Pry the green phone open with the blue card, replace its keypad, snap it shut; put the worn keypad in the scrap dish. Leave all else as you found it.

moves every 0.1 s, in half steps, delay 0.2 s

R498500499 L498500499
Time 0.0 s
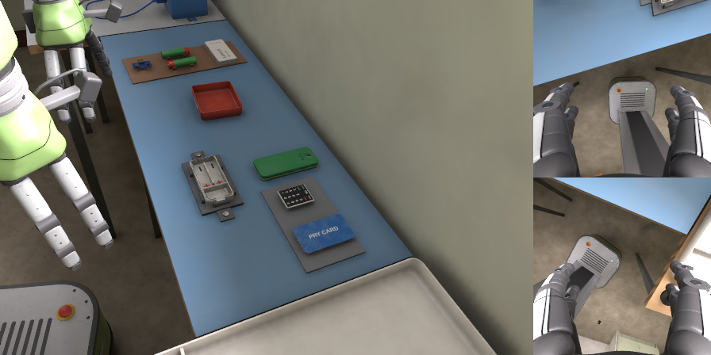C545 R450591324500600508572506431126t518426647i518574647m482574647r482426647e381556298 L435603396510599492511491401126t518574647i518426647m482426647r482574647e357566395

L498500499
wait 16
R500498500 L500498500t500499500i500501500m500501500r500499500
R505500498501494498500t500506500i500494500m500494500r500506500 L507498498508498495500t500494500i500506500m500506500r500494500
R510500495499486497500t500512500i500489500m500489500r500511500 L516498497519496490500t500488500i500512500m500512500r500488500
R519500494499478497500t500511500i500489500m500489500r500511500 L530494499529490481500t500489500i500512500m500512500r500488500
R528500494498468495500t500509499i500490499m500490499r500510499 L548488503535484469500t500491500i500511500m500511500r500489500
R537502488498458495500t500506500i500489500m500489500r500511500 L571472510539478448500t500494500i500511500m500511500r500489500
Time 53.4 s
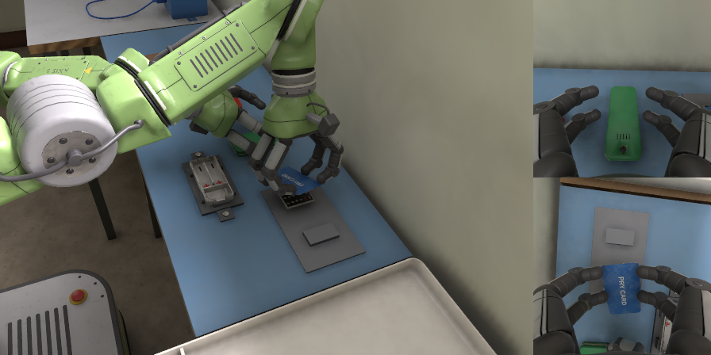C545 R522617361512595471414496449039t518470631i518525631m482527631r482473631e451577339 L510622401578553534540500408060t518538638i518462638m482462638r482538638e386595397

L498502499500498500500
hold
L498500499500500500500
Lt500498498i500503496m500503496r500497496
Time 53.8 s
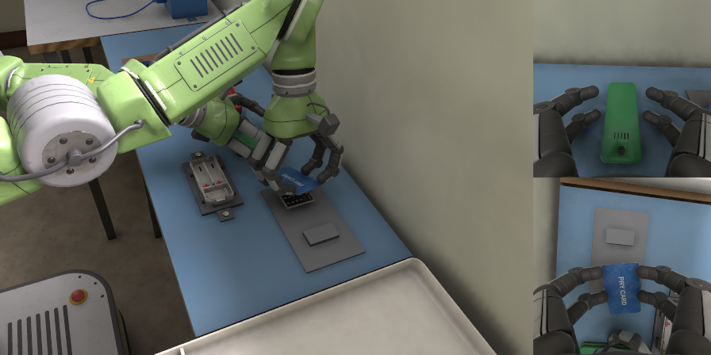C545 R522617361512595471414496449039t518470631i518525631m482527631r482473631e451577339 L510624401577553535541500409060t518538638i518462638m482462638r482538638e387595397

Lt500494493i500508492m500508492r500492492
L497500501i500505493m500505493r500495493
Lt500497495i500504496m500504496r500496496
Li500503499m500504499r500496499
Li500504500
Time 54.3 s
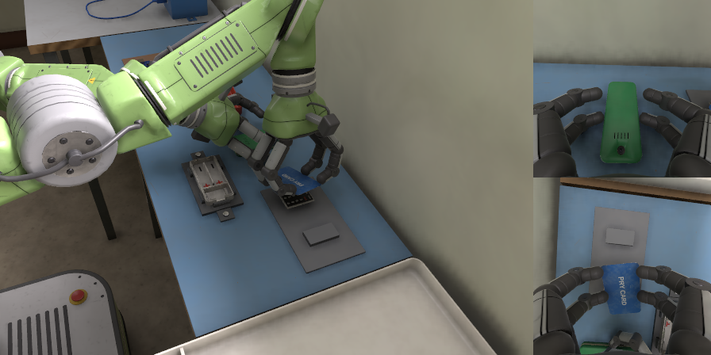C545 R522617361512595471414496449039t518470631i518525631m482527631r482473631e451577339 L510625401577553535541500409047t518532632i518469631m482468631r482532631e386595397

Lt500499500m500500499r500500499
Lt500497500
Lt500496500
hold
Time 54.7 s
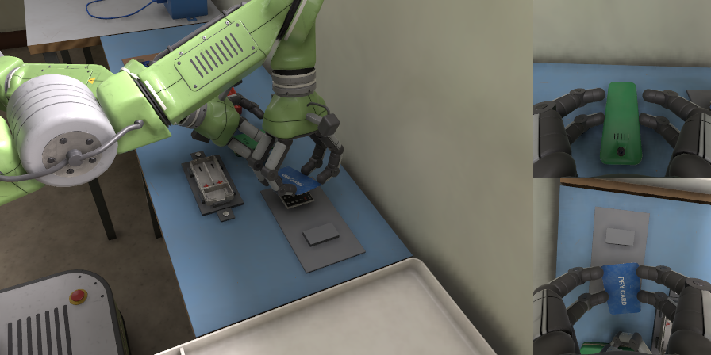C545 R522617361512595471414496449039t518470631i518525631m482527631r482473631e451577339 L510624401577553535541500409042t518531631i518473631m482469631r482531631e386595397

Lt500498499i500508498m500508499r500492499
Lt500494497i500515494m500515495r500485495
Lt500489495i500520490m500522491r500478491
L498500499t500501501i500493502m500502500r500498500
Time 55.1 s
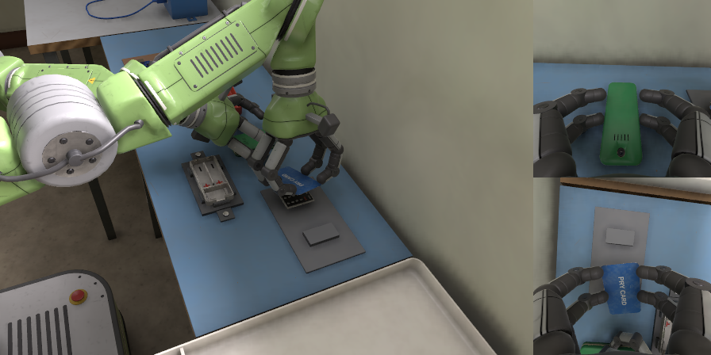C545 R522617361512595471414496449039t518470631i518525631m482527631r482473631e451577339 L510624401577553535541500409031t518526630i518480629m482470630r482530630e386595397

Lm500502501r500498501
L498500499
L498502499m500504500r500496500
Lm500505499
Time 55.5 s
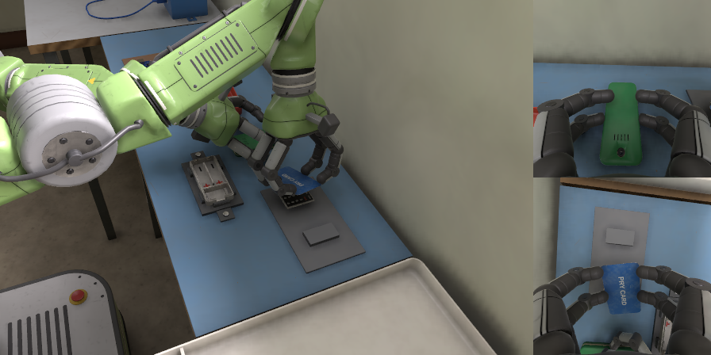C545 R522617361512595471414496449039t518470631i518525631m482527631r482473631e451577339 L510624401577553534541500409034t518526630i518476630m482470631r482530631e386595397

Lr500495499
Lm500506499
L500502500500502500500r500495499
L500502500500510500500m500507499r500494499
L497502501500522500500m500507498
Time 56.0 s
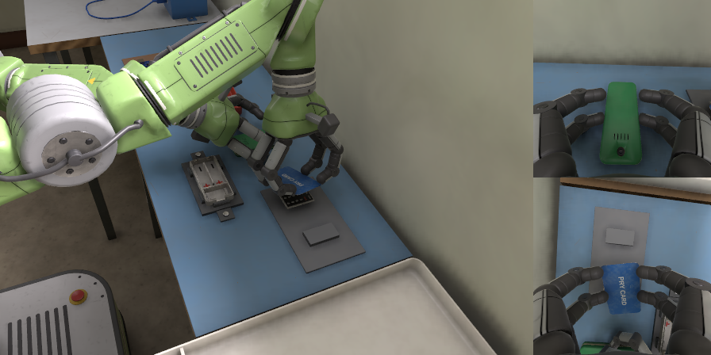C545 R522617361512595471414496449039t518470631i518525631m482527631r482473631e451577339 L510625400578553533539500408039t518527631i518473631m482470631r482530631e386595397

L497502501500534500500m500507498r500493498
L497504501500544500500m500507498
L497504501500550500500m500508498
L497502501500552500500r500492497
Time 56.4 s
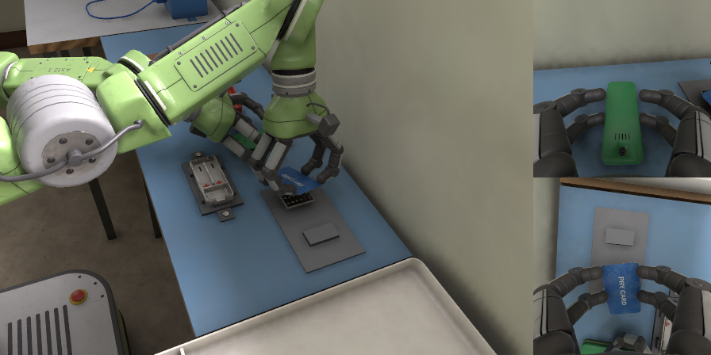C545 R522617361512595471414496449039t518470631i518525631m482527631r482473631e451577339 L510625400584554511514500401039t518527631i518473631m482471631r482530631e382595400

L499502502501552498500r500491497
L499502502501552498500
L500502500500554500500m500509498r500490497
L500502500500554500500
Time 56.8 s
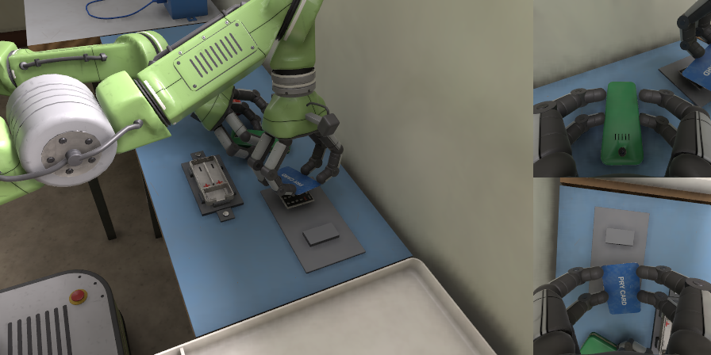C545 R522617361512595471414496449039t518470631i518525631m482527631r482473631e451577339 L510625399583554484481500402039t518527631i518473631m482471631r482530631e381594403

L498502499500554500500
L498504499500554500500r500489497
L498504499500556500500m500510498
R497500503 L498502499500554500500m500510497r500489496
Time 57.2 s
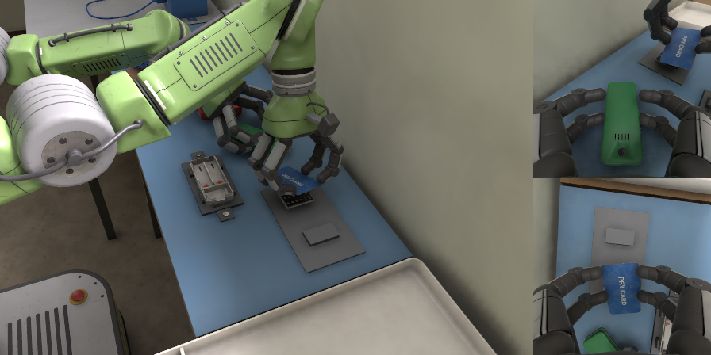C545 R522617361513595471414496449039t518470631i518525631m482527631r482473631e451577339 L510625398568554450441500419039t518527631i518473631m482471631r482530631e391594408

R490502520 L499504502500550500500
R482506536 L499504502500548500500m500511497r500488496
R481514538 L497504501500540500500
R484522530 L496504499500532500500
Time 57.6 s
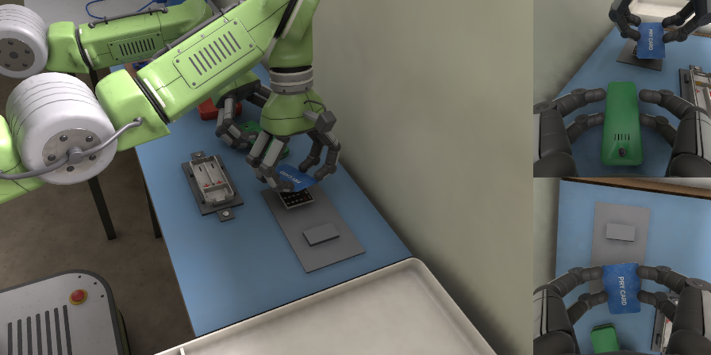C545 R520618366513595471414496448039t518470631i518525631m482527631r482473631e451577341 L510625397546553429416500445039t518527631i518473631m482471631r482529631e406590415

R488526519e500504506 L496504499500524500500r500487496e542496518
R493526512502500501500 L498504499500518500500m500512497
R496516505 L498502499500510500500
hold
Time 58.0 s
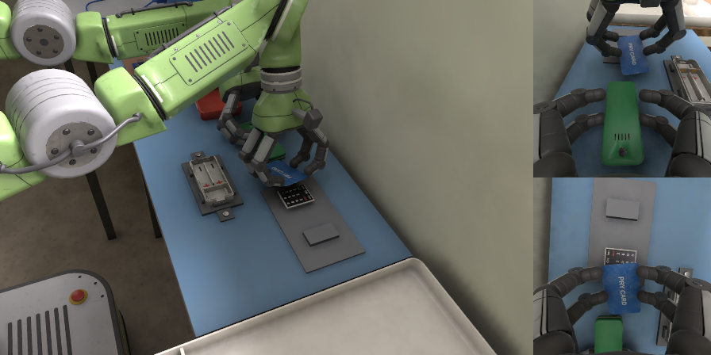C545 R518624370512595471414496449039t518470631i518525631m482527631r482473631e450578342 L509625397535553423409500459039t518527631i518473631m482471631r482529631e414588419

Lr500486496
Lm500513496r500486495
hold
R499502504501498498500 Lr500486495
R498502510501494498500
R498502510 Lm500514496r500485495
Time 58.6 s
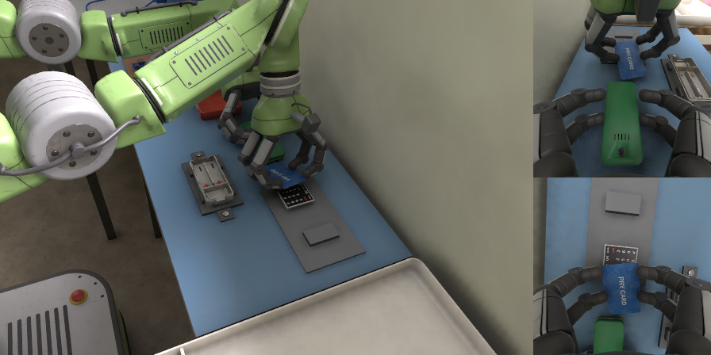C545 R518624370513595472415496448039t518470631i518525631m482527631r482473631e449578342 L509625397535553423409500459039t518527631i518473631m482471631r482529631e415587419

R497500507
R496500505
R496500505 Lm500515496
R497500503
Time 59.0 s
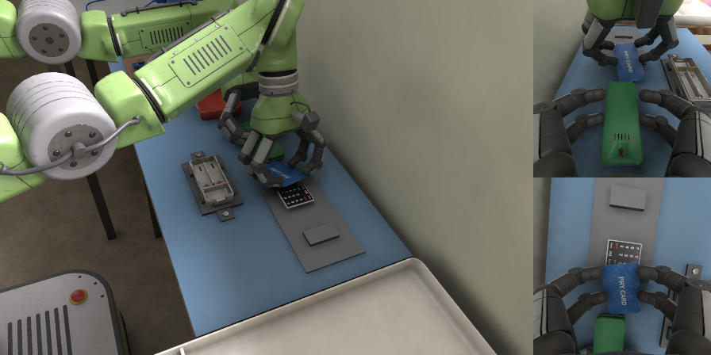C545 R518625372514595472416496446039t518470631i518525631m482527631r482473631e449579343 L509625397535553423409500459039t518527631i518473631m482471631r482529631e415587419

R497500501 Lr500484494
R497502501 Lm500515495
hold
Lm500516495
hold
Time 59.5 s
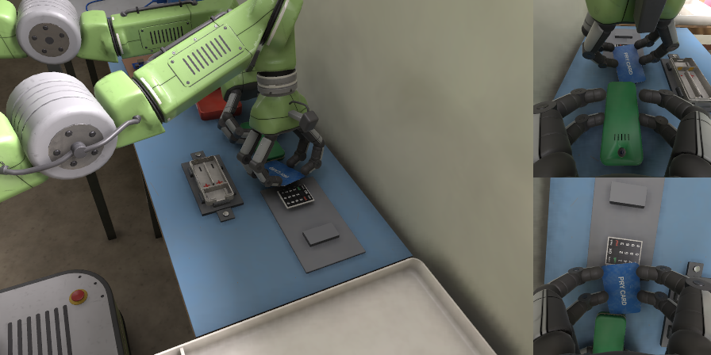C545 R518625373514595472416497446039t518470631i518525631m482527631r482473631e449579343 L509625397535553423409500459039t518527631i518473631m482471631r482529631e415587419

Lr500483494
hold
Lm500517494
hold
R497500501498500499500
R494494504488502493500
R492488510476502489500
R491486512473500487500 Lm500518494r500482494
R491488512473500487500
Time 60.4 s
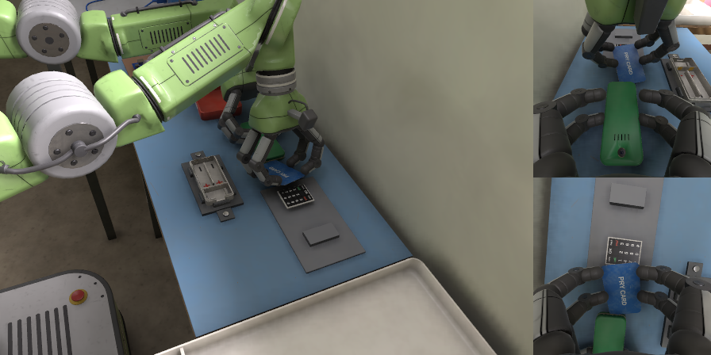C545 R518624373516593467415496447039t518470631i518525631m482527631r482473631e449578346 L509625397534553423409500459039t518527631i518473631m482471631r482529631e415587419

R492488510475500486500
R493490508479498488500 Lr500482493
hold
R497500503497498497500 Lm500518493
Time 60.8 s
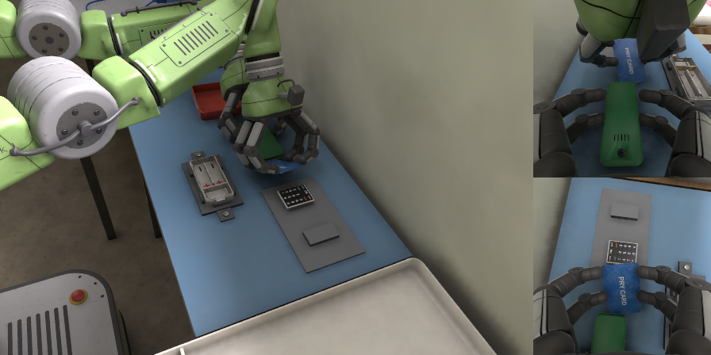C545 R517621375526582448415494448039t518470631i518525631m482527631r482473631e447578352 L509625397534553423409500460039t518527631i518473631m482471631r482529630e415587419

R497500501501498498500 Lm500519493r500481493
R497500501501498498500
hold
R498502499502500501500
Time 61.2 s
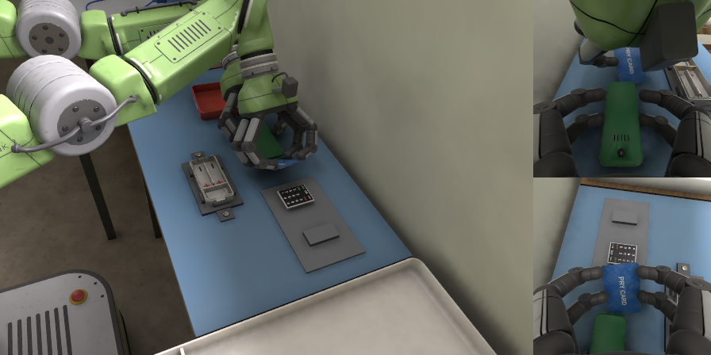C545 R517621375527581448415495448039t518470631i518525631m482527631r482473631e446579352 L509625397534553423409500460039t518527631i518473631m482471630r482529630e415587419

R500504496509502505500
R502508494515502512500
R504512491522502515500 Lm500520493
R504514491527500514500
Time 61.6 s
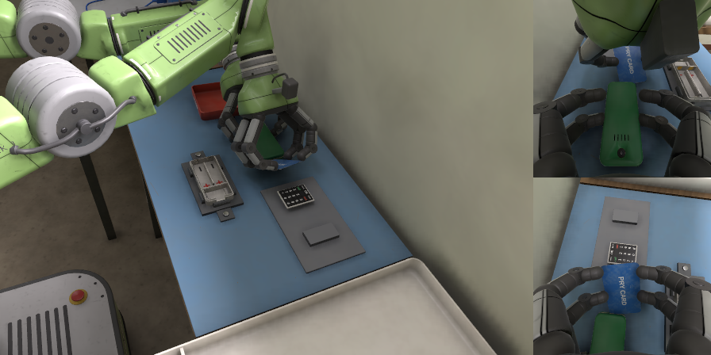C545 R517621374525583450415495448039t518470631i518525631m482527631r482473631e447578350 L509625397534553423409500460039t518527631i518473631m482471631r482529630e415587419

R502514490527500514500
R501514492525500512500 Lr500480493
R500508494516500508500
Lm500520492
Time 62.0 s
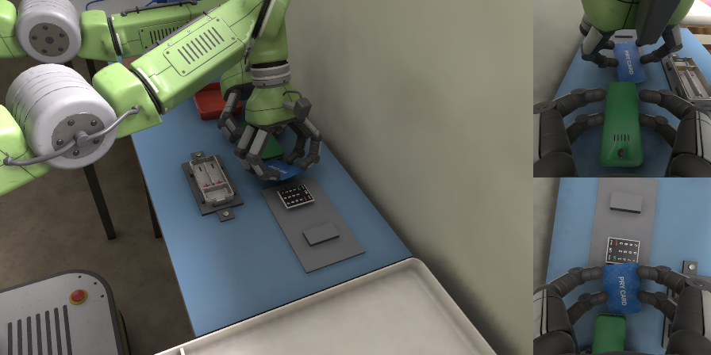C545 R517624373515593467415496447039t518470631i518525631m482527631r482473631e449578344 L509625397534553423409500460039t518527631i518473631m482471631r482529630e415587419

R500500500500500500500 L499504497m500521492
hold
Lt500503500i500497500m500518493r500483494
R497498497 L499502497t500508504i500491506m500513501r500487502
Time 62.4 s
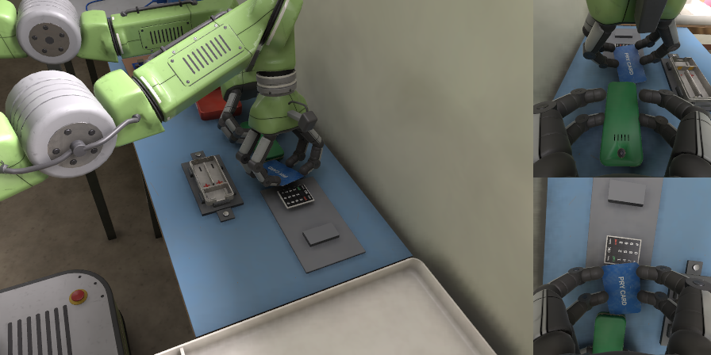C545 R517625373513595472415496447039t518470631i518525631m482528631r482474631e449579343 L509625397534553423409500460039t518527631i518473631m482471630r482529630e415587419

R497498497500502500500 L499500497t500511510i500486513m500509512r500492512
R500496494 Lt500516515i500484514m500501518r500499518
R504492491 L498502495t500517511i500483509m500492516r500509516
R511482487 Lt500517505i500483504m500480510r500521511
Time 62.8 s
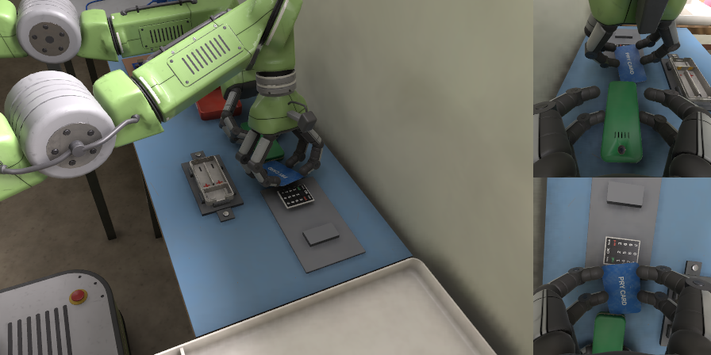C545 R517625372513595472415496448039t518470631i518525631m482527631r482474631e449578343 L509624398535553423409501459066t518540641i518458643m482470643r482530642e415587419

R524470481498502499500 L499514491t500517501i500483501m500471504r500530505
R538468474 L498516493t500518499i500482500m500466498r500539499
R544474468497502497500 L495516492m500477495r500540494
R539480470497502497500 L492516493t500507500m500489495r500537490
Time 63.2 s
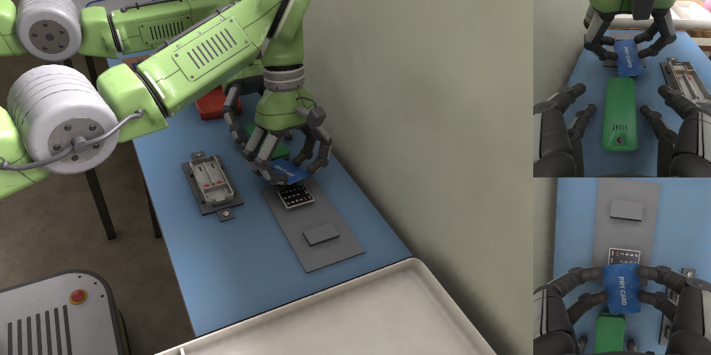C545 R522620369513595471414496449039t518470631i518525631m482527631r482473631e452575343 L510622398535553422409500459111t518563647i518436647m482441652r482544654e416586419

R527484478497502497500 L493512495r500528489
R513488488 L494506498m500499497r500517491
L496500500r500499499
L496494500m500500499r500494501
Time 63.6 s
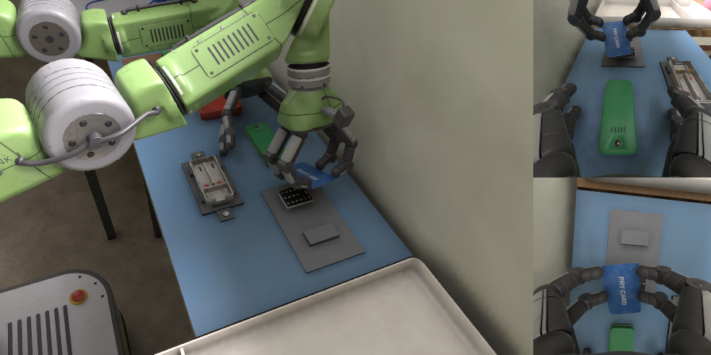C545 R529617363514594469414496450039t518470631i518525631m482527631r482473631e456574342 L509624397535553423408501460125t518570647i518430646m482430646r482579644e415587419

L496486500499498502500r500493502
Re505510504 L496480499500488500500r500494502e502494501
L496480499500476500500m500500501r500496501
L493482497501464498500
